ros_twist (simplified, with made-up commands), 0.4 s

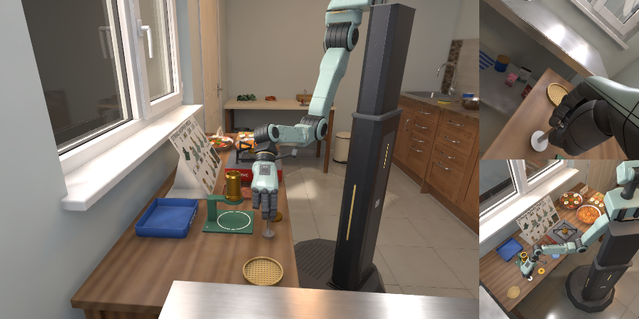R -54 628 84, -4 6 -100, -61 79 8, 3, tips 20 44 148, 31 67 150, 8 64 150, -13 48 79. Base. Camera -546 1249 561, 66 -66 -35, -71 -71 -1

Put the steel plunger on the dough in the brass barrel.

twist: {linear: {x: 0.000, y: 0.000, z: 0.048}, angular: {x: 0.00, y: 0.00, z: 0.00}}
gripper: {position: 0.000}
thumb: {thumb_x: 0.000, thumb_y: 0.006, thumb_z: -0.001}
index: {index_x: -0.001, index_y: -0.005, index_z: 0.000}
middle: {middle_x: 0.000, middle_y: 0.000, middle_z: 0.000}
ring: {ring_x: 0.000, ring_y: 0.000, ring_z: -0.008}
cmd_vel: {linear: {x: 0.000, y: 0.000}, angular: {z: 0.000}}
